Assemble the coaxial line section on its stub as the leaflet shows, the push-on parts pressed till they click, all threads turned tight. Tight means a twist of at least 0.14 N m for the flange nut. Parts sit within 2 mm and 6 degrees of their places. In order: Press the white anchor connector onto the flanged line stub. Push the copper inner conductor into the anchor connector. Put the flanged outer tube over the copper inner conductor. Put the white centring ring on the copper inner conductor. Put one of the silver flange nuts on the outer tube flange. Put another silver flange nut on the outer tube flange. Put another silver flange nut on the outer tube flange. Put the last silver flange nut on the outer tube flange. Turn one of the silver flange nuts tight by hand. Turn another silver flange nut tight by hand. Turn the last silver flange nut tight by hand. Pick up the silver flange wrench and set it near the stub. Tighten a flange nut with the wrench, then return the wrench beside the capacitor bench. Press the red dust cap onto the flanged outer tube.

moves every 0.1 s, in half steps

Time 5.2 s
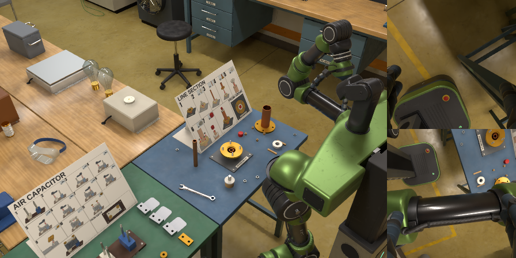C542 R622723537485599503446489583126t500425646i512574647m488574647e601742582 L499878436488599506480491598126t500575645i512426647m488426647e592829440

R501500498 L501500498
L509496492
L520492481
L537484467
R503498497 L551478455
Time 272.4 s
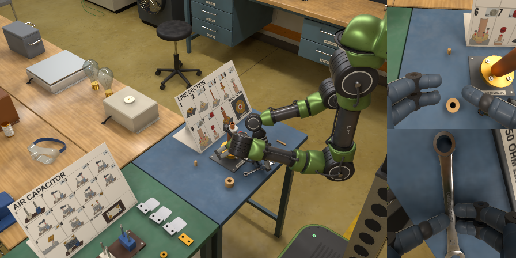C542 R568833548500600500450500586004t500489629i512511631m488511631e637741563 L524782527455576547573501568023t500521629i512480631m488480630e620754479

Rt500506497i500494497m500495497
R502498501
R502494501t500507496m500494497
R502486501
R502474501t500508495i500493496m500493496
R502464501
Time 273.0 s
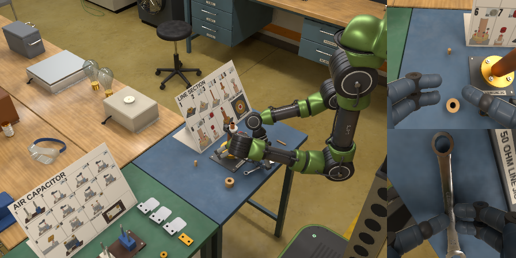C542 R568830548500600500450500586004t500489629i512511631m488511631e639742563 L524782527455576547573501568023t500521629i512480631m488480630e620754479

R502458501
R502466499t500510494i500492495m500492495
R504480499
hold
Rt500511493i500491495m500490495
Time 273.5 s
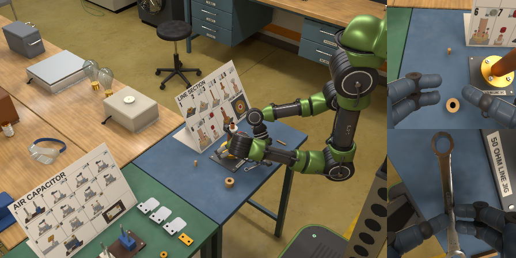C542 R568825548500600500450500586004t500489629i512511631m488511631e641743563 L524782527455576547573501568023t500521629i512480631m488480630e620754479

hold
R502498501t500512492i500490494m500490494
R501498504501494502500
R499496510502482509500t500513491i500489494m500489494
R498496520502464515500
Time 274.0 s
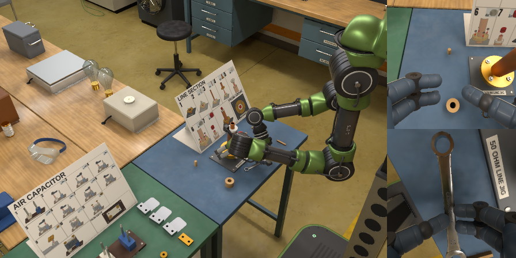C542 R567825549497600500444498583004t500489629i512511631m488511631e641743563 L524782527455576547573501568023t500521629i512480631m488480630e620754479

R495496530502446520500
R493494538501430523500t500515490i500488493m500488493
R492492541503422526500
R493492544503416526500
R492490546505414526500t500516489i500487492m500487492
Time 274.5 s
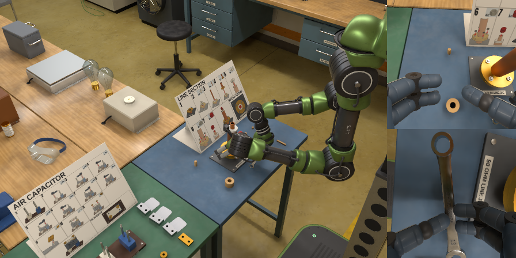C542 R564824558479598494410483540004t500489629i512511631m488511631e644745564 L524782527455576547573501568023t500521629i512480631m488480630e621754480

R492488546505412525500
R490486545506412523500
R490484545507412519500
R489484545507412517500
R486484546508412515500
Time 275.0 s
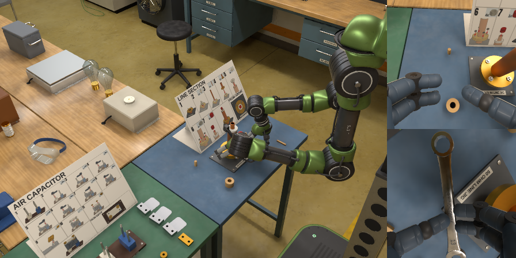C542 R561821568472594480409468473004t500489629i512511631m488511631e645745566 L524782527455576547573501568023t500521629i512480631m488480630e620754479

R486484546509412513500
R484482545511412512500
R484482545511412512500
R482482547512412510500
R480484546512410510500
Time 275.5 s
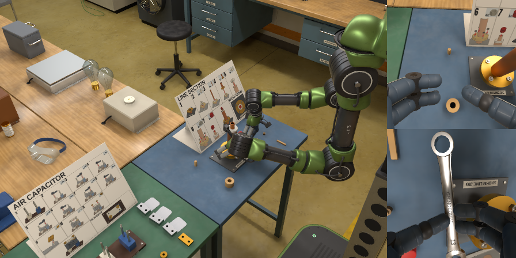C542 R557817578481594470451465420004t500489629i512511631m488511631e644744569 L524782527455576547573501568023t500521629i512480631m488480630e621754480

R478486544514410510500
R478486544514412510500
R478486544516412509500
R476486543516412509500
R477486541516412509500
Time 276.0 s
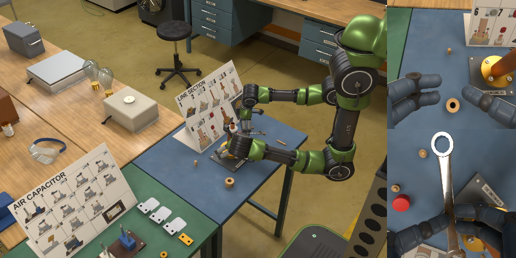C542 R551815588496596472517473405004t500489629i512511631m488511631e641743571 L524782527455576547573501568023t500521629i512480631m488480630e621754480

R477486541518412510500
R479486542520412510500
R476486543522414511500
R476486543524416511500
R477486541524420509500
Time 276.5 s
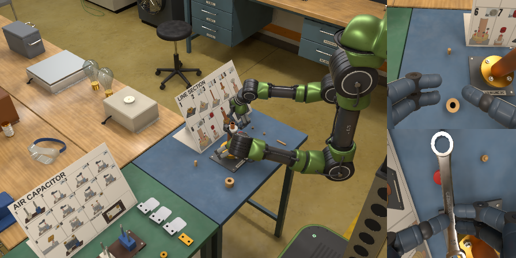C542 R545812598503599488575490435004t500489629i512511631m488511631e641742573 L524782527455576547573501568023t500521629i512480631m488480630e621754479

R481488534522430509500
R486490527519444508500
R492494519513464506500
R497496510507482504500
hold
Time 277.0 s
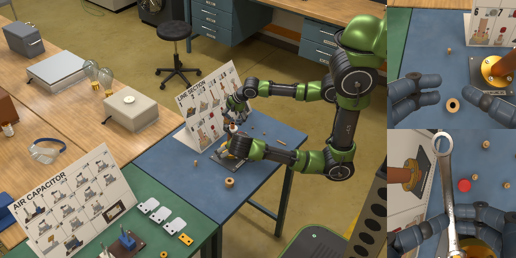C542 R542811603501600500593499463004t500489629i512511631m488511631e641742575 L524782527455576547573501568023t500521629i512480631m488480630e621754479

hold
hold
R504510493
R507524485
R508534480
R508532480
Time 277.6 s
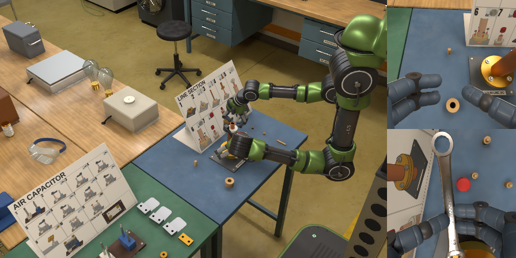C542 R543814601501600500593499463004t500489629i512511631m488511631e642743574 L524782527455576547573501568023t500521629i512480631m488480630e621754479

R507520485
hold
hold
hold
R502500501
R501502498500502500500
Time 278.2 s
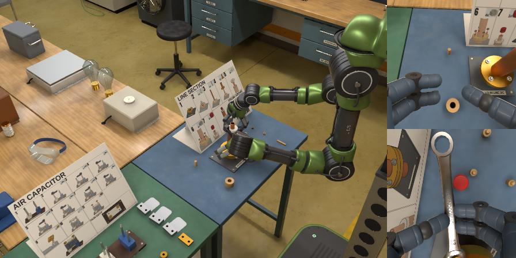C542 R543817599500600500593500463004t500489629i512511631m488511631e642743573 L524782527455576547573501568023t500521629i512480631m488480630e621754479

R499502496
R500500494
R500500494
R500498494
hold
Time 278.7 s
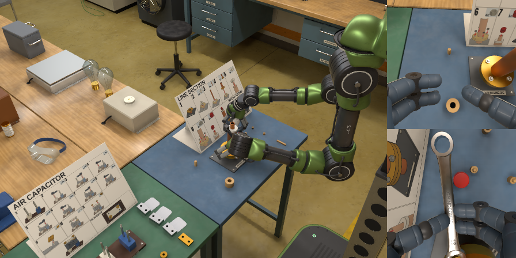C542 R543818598501600500592499462004t500489629i512511631m488511631e641743573 L524782527455576547573501568023t500521629i512480631m488480630e621754479

R503498497
R505498497500502500500
R507498498
R509498498500502500500
R509498498500504500500
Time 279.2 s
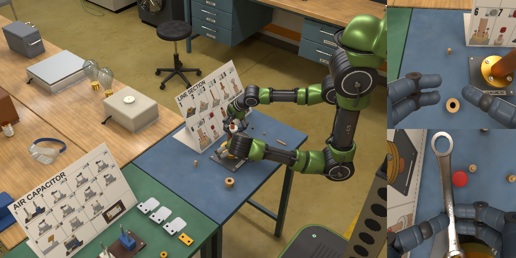C542 R543818598501600500592499461004t500489629i512511631m488511631e642743573 L524782527455576547573501568023t500521629i512480631m488480630e621754479

R509498497500506500500
R509498497500508500500
R509498497500508500500
R509498497500510500500
R512498495500510500500
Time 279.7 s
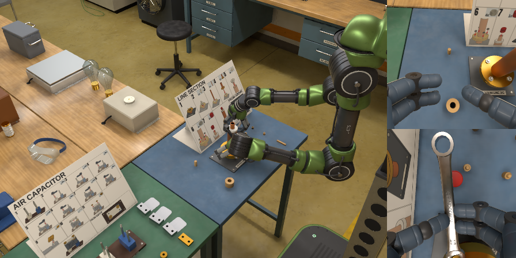C542 R544818597501600500589499455004t500489629i512511631m488511631e643744572 L524782527455576547573501568023t500521629i512480631m488480630e621754479

R512498495500510500500
R510498495500510500500
R510498495500510500500
R510498495500510500500
R510498495500510500500
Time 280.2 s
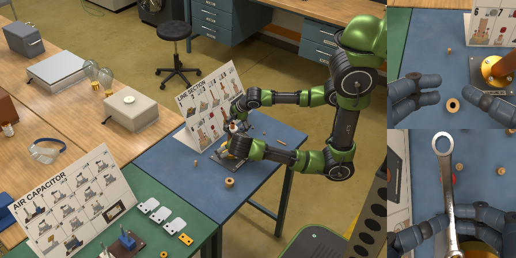C542 R546818596501600500585499447004t500489629i512511631m488511631e644744571 L524782527455576547573501568023t500521629i512480631m488480630e621754480

R510498495500510500500
R509498497500508500500
R509498497500508500500
R510498495500510500500
R510498495500510500500
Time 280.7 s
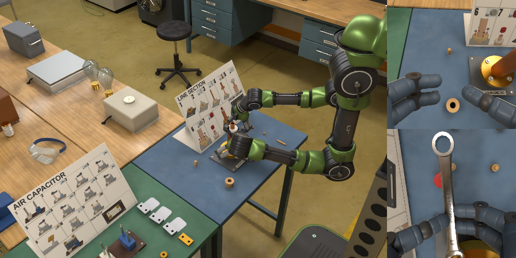C542 R548818595501600500580499441004t500489629i512511631m488511631e645745570 L524782527455576547573501568023t500521629i512480631m488480630e621754479

R510498495500510500500
R510498495500508500500
R510498495500510500500
R510498495500510500500
R508498494500508500500
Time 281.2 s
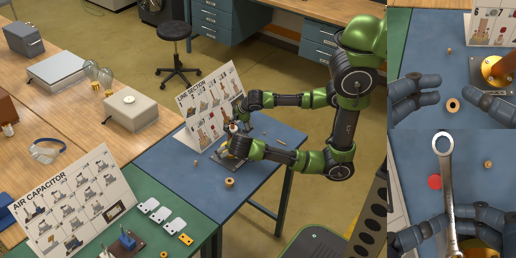C542 R549818594501600499575499434004t500489629i512511631m488511631e646745569 L524782527455576547573501568023t500521629i512480631m488480630e621754479

R506498494500506500500
hold
hold
R501498496
hold
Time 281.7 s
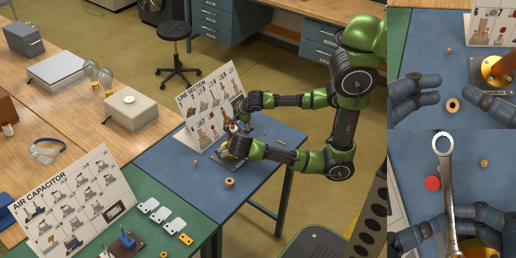C542 R550818594501600500573499431004t500489629i512511631m488511631e646745569 L524782527455576547573501568023t500521629i512480631m488480630e621754480

hold
Rt500516488m500488494
hold
hold
hold
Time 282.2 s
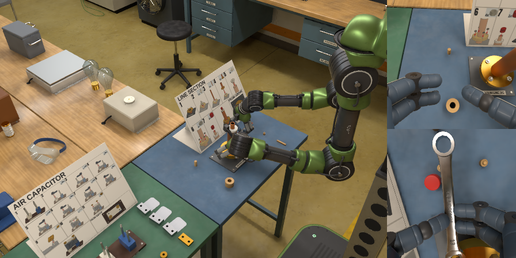C542 R549818593501600499573499431004t500489629i512511631m488511631e646745569 L524782527455576547573501568023t500521629i512480631m488480630e621754480

hold
hold
hold
R503498503
R504498507
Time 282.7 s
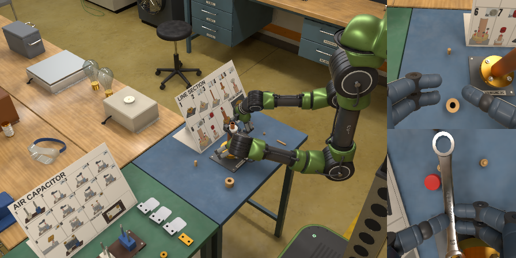C542 R549818594501600499573499431004t500489629i512511631m488511631e646745569 L524782527455576547573501568023t500521629i512480631m488480630e621754479

R505498512
R504496514502496501500
R503498511502494501500
R500498508499490502500
R496498505499490502500
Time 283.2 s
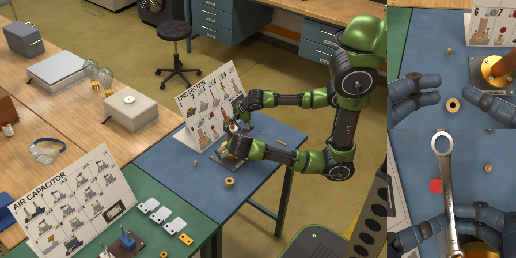C542 R550818596501600500575499434004t500489629i512511631m488511631e646746570 L524782527455576547573501568023t500521629i512480631m488480630e621754479

R494498505500488500500
R494498505500488500500
R494498505500488500500
R494498505499488502500
R493496504499488502500
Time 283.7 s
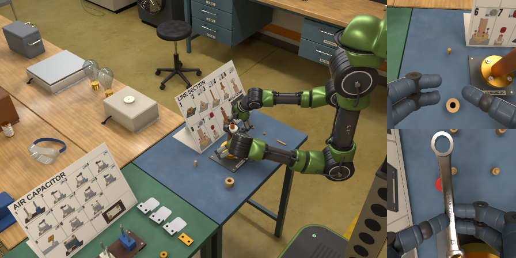C542 R548818597501600500581499441004t500490629i512511631m488511631e645745571 L524782527455576547573501568023t500521629i512480631m488480630e621754479

R494496506500488500500
R494498505500488500500
R494498505500488500500
R494498505499488502500i500486491m500487492
R494498506500488500500
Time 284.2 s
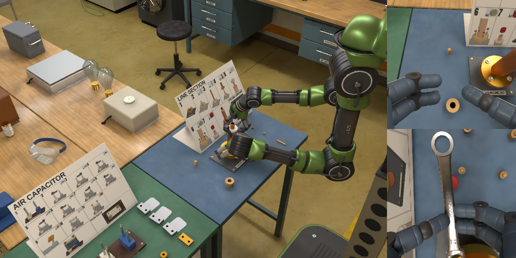C542 R546818598501600500586499449004t500489629i512511631m488511631e644744572 L524782527455576547573501568023t500521629i512480631m488480630e621754480

R494498505500488500500
R494498505500486500500
R494498505499486502500
R494498505499488502500
R494496505500490500500
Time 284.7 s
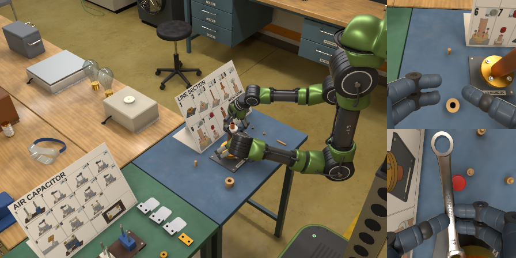C542 R544818599500600500591499458004t500489629i512511631m488511631e642743573 L524782527455576547573501568023t500521629i512480631m488480630e621754479

R497496503500492500500
hold
hold
hold
R504490501
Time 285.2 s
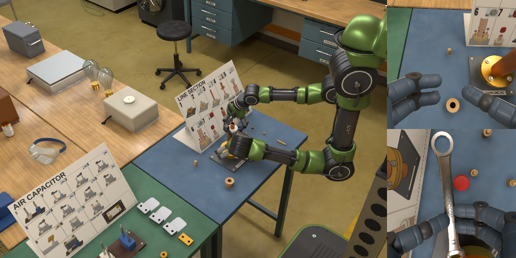C542 R543818600501600500592499462004t500489629i512511631m488511631e642743573 L524782527455576547573501568023t500521629i512480631m488480630e621754479

R505480506
R502474509
R498476512
R498490506
R499504498498498501500
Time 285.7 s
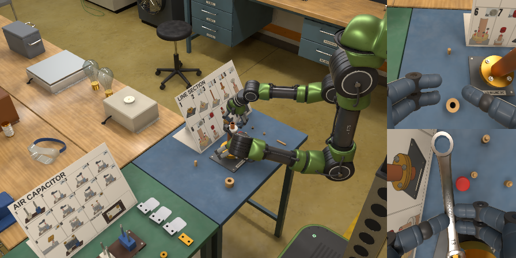C542 R543814601501600500592499462004t500489629i512511631m488511631e642743574 L524782527455576547573501568023t500521629i512480631m488480630e621754479

R501516490
R502518488
R503512490
R504504495
hold
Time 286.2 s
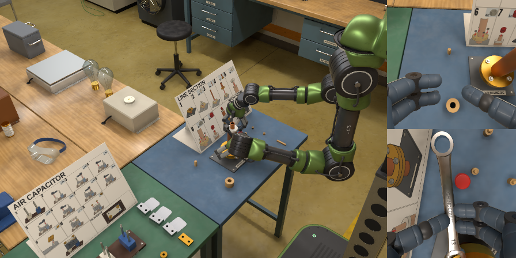C542 R543817599500600499593499462004t500489629i512511631m488511631e641743574 L524782527455576547573501568023t500521629i512480631m488480630e621754479

hold
hold
R502502499
R501504498500498500500
R499502496
R500500494
